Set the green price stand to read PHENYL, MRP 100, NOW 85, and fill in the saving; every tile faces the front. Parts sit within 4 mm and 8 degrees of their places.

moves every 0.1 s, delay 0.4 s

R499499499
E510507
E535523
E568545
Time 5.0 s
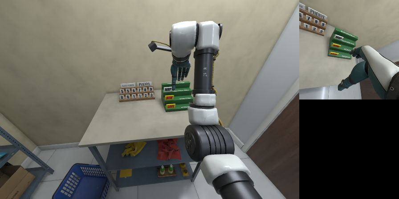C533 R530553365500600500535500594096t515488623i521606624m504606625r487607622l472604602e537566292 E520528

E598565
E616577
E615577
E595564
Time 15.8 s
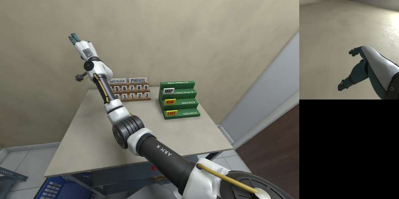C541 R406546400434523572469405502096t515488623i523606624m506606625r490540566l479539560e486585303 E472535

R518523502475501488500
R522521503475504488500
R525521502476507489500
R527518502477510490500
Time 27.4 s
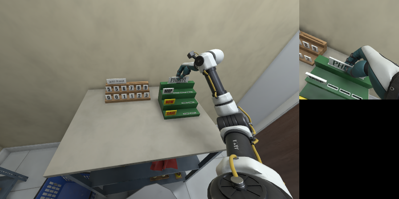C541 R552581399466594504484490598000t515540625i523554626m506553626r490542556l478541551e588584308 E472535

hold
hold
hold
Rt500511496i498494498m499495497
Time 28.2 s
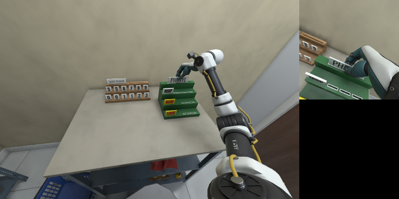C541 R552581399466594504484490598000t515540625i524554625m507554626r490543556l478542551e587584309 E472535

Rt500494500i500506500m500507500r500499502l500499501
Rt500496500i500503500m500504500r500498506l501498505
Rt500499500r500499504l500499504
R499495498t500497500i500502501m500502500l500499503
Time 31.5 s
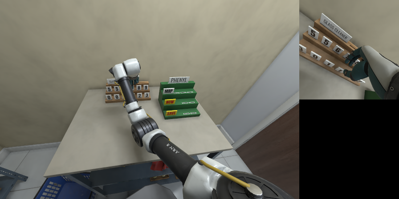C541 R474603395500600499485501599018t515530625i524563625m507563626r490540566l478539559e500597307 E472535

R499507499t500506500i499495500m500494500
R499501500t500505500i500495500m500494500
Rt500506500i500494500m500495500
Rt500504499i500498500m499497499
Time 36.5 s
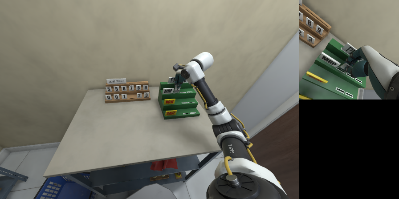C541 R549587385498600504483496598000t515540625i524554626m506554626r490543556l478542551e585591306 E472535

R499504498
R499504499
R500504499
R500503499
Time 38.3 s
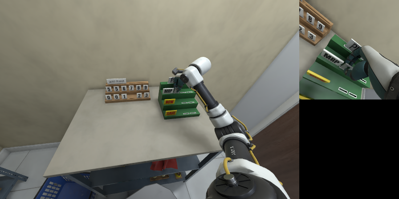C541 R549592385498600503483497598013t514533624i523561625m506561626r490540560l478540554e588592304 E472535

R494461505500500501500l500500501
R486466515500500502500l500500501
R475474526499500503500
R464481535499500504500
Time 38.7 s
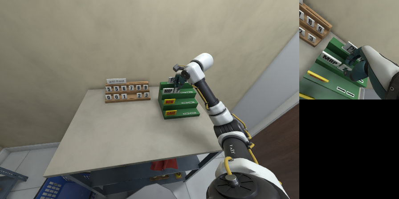C541 R549585384498600503483496598018t515530624i524563625m507564625r490540565l479539558e583590308 E472535

R455488539499500504500
R451494538499500505500
R448499535499500506500
R446503531499501506500
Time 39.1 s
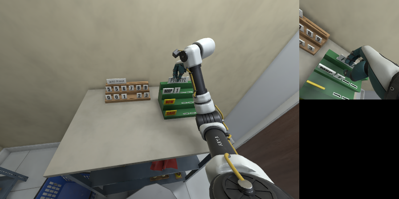C541 R542573392494600502483497599018t515530624i524563625m507564625r490540566l479539560e557587322 E472535

R443506526499501506500
R441509519500501507500
R439512511500501507500
R439515503499501507500
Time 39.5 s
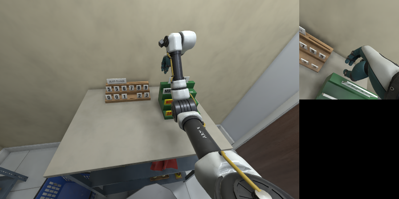C541 R523571407486599499483498599018t515530624i524563625m507564625r490540566l479539560e534577327 E472535

R440517496499500507500
R441517489499500507500
R443519481499500507500
R445519475499501507500
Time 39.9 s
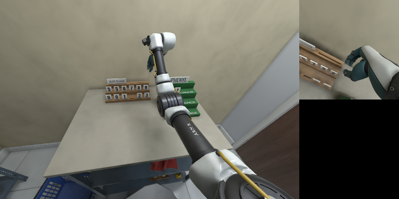C541 R498575414477597498484499599018t515530624i524563625m507564625r490540566l479539560e519573325 E472535

R448521471499501506500
R449522468499500506500
R454524467499500505500
R460526467499500504500
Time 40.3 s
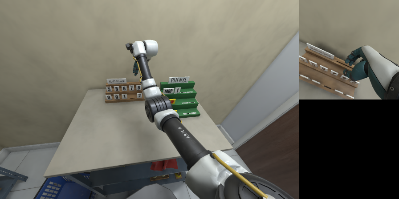C541 R475583410468595496484499599018t515530624i524563625m507564625r490540566l479539560e508580319 E472535

R469525472499500503500
R480522481499500503500
R490516490
R497507495
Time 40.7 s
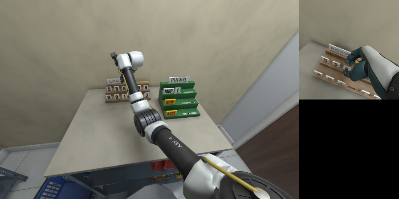C541 R455592398461592495485499599018t515530624i524563625m507564625r490540566l479539560e499591309 E472535

R499501498
hold
hold
R500507498
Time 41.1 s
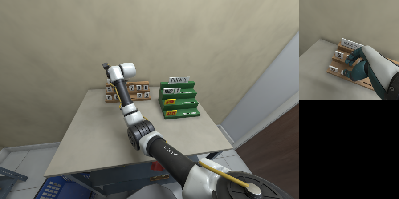C541 R448601391458591494485500599018t515530624i524563625m507564625r490540566l479539560e496597304 E472535

R500518497
R500526497
R500525498t500505500i500495500m500495500
R500520498
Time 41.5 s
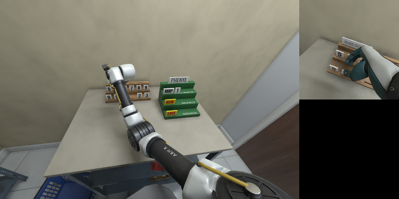C541 R447602391458591494485500599018t515530624i524563625m507564625r490540566l479539560e496597304 E472535

R500514499t500505500i500495500m500495500
R500507499t500504500i500495500m500495500
R500501500t500504500i500495500m500495500
Rt500504500i500495500m500494500
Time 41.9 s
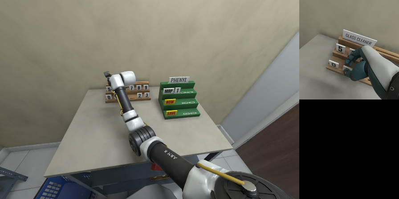C541 R447612391458591494485500599011t515534624i524560625m507560625r490540566l479539560e498602301 E472535

Rt500504500i500495500m500495500
R499498499t500504499i499498499m499498499
Rt501510496i499496498m499496497r500500498l500500498
Rt502516493i498494497m499494496r500500497
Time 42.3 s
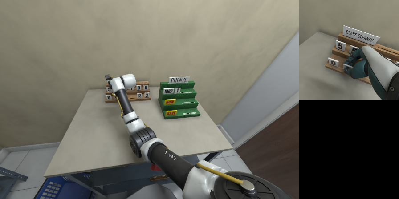C541 R447615391458591494485500599002t515538625i524555626m507555626r490540566l479539560e498603301 E472535

Rr500500497l501500497
R500497498t502515494i498492497m499492496r500500497
R500491498r500500497l501501498
R500482498t501515495r500500497l501501498
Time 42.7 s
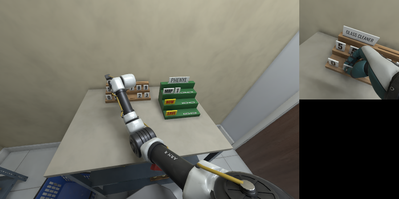C541 R447615391458591494485500599000t515539624i524554625m506554625r490540564l478539558e498603301 E472535

R500470499r500500497l500500498
R502464497l500500498
R509464494r500501497l500500498
R518471490
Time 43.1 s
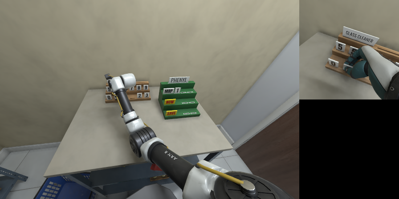C541 R447612391458591494485500599000t515539624i523553625m505553625r490540561l479540555e498602301 E472535

R531484484500499500500r500501498l500501498
R539497479
R539509478
R534515481r500501499l500501499
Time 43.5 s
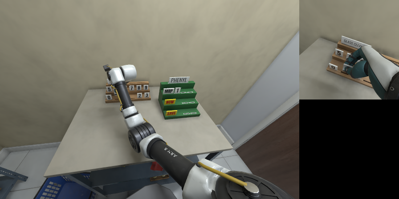C541 R451599389458591494485499599000t515539624i523553625m505553625r490541558l479540553e498599304 E472535

R523518486
R513515492
R504509496
hold
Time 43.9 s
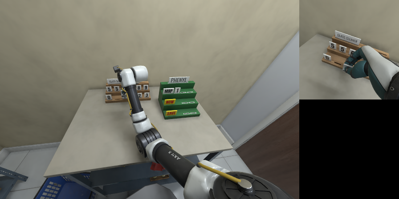C541 R466601382458590494484499599000t515539624i523553625m505553625r490542556l478541551e507609301 E472535

hold
R500498498
hold
B500500495
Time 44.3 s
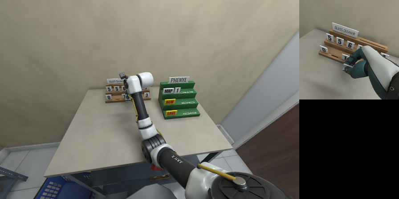C541 R469606380458590494484500599000t515539624i523553625m505553625r490542556l478542551e510613299 E472535

B499501481
R500498499 B498501462
B498501450
B498501449
B498502459
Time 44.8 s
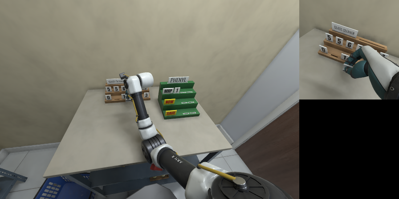C541 R469606380458591493484500599000t515539624i523553625m505553625r490542556l478542551e510613299 E472535

B498501476
hold
hold
hold
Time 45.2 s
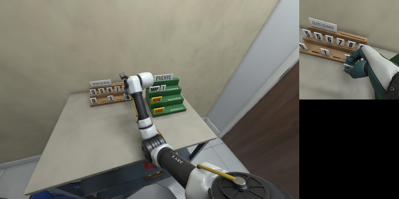C541 R469606380458590493484500599000t515539624i523553625m505553625r490542556l478542551e510613299 E472535

hold
hold
R500497498
R500490499
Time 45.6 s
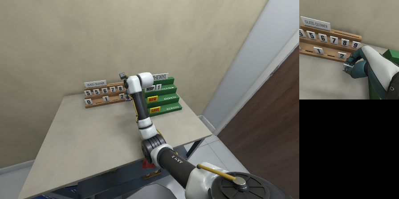C541 R469606380458590493484500599000t515539624i523553625m505553625r490542556l478542551e510613299 E472535

R501482499
R505470500
R510461501501499500500t501515495m500493497r499501500
R520453504501498500500
R531452507501497500500
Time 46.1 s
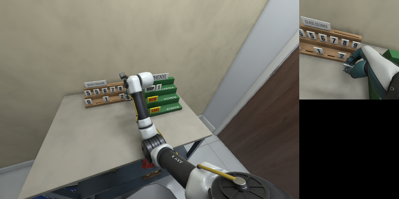C541 R469604380458590493484500599000t515539624i523553625m505553625r490542556l478542551e510612300 E472535

R543455510501497500500
R551462512501496501500
R556470513502496501500
R560477514502495501500
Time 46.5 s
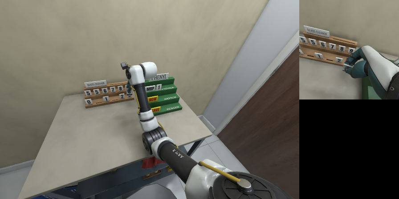C541 R475589381458591494482499598000t515540624i523554625m506554626r490543556l478542551e515604310 E472535

R561484514502495501500
R561490514502495501500
R558496513502495501500
R552500512502496501500
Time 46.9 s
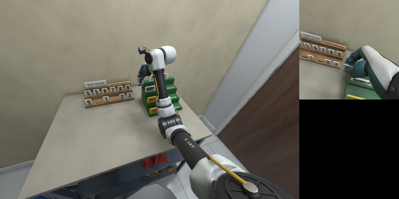C541 R496575387458590493477497597000t515540624i523554625m506554626r490543556l478542551e538595320 E472535

R541505509502497500500
R529510506501498500500
R515518503
R506524501
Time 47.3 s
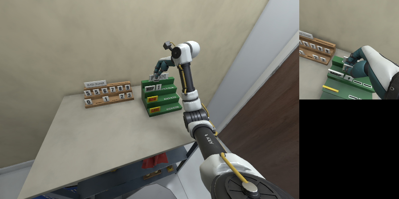C541 R520572393457590492470494595000t515540624i523554625m506554626r490543556l478542551e564588319 E472535

R500525499
R499520498
R499510498
R500502498
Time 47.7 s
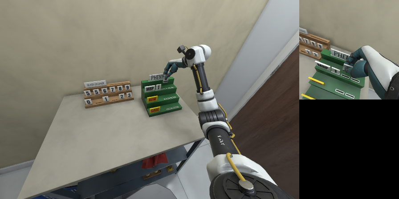C541 R531578395457590492468493594000t515540624i523554625m506554626r490543556l478542551e573589315 E472535

hold
hold
hold
R499500499
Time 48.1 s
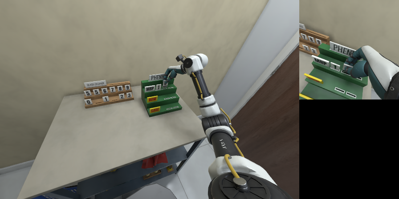C541 R531585395457590492468493594000t515540624i523554625m506554626r490543556l478542551e576591313 E472535

R498502499499501499500
R498504500499502499500
R498504500499502499500
R499504499
R500504499
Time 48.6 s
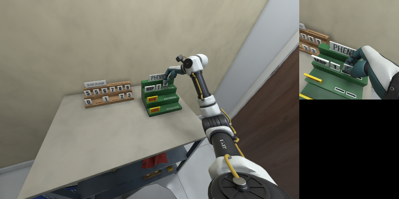C541 R531586395458590492468493595000t515540624i523554625m506554626r490543556l478542551e575592313 E472535

R500504499
R500504498
R499504498
R499504499
